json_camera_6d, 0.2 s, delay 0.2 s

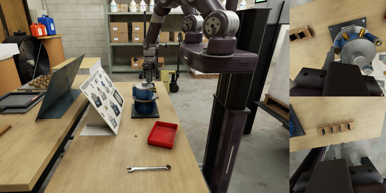R 73 -250 1315, 0 92 40, -4 -40 92, 20. L 29 -102 1098, 1 92 39, -37 37 -85, 20. Base. Camera 534, -1 -92 -40
{"right": {"position": [0.073, -0.250, 1.315], "rotation": [-0.999, 0.017, -0.034, -0.038, -0.401, 0.915], "gripper": 0.020}, "left": {"position": [0.029, -0.102, 1.098], "rotation": [0.928, 0.137, -0.346, -0.372, 0.369, -0.852], "gripper": 0.020}, "base": [0.000, 0.000, 0.000]}

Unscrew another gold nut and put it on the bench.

{"right": {"position": [0.073, -0.250, 1.315], "rotation": [-0.999, 0.017, -0.034, -0.038, -0.401, 0.915], "gripper": 0.020}, "left": {"position": [0.029, -0.102, 1.098], "rotation": [0.931, 0.132, -0.339, -0.364, 0.369, -0.855], "gripper": 0.000}, "base": [0.000, 0.000, 0.000]}
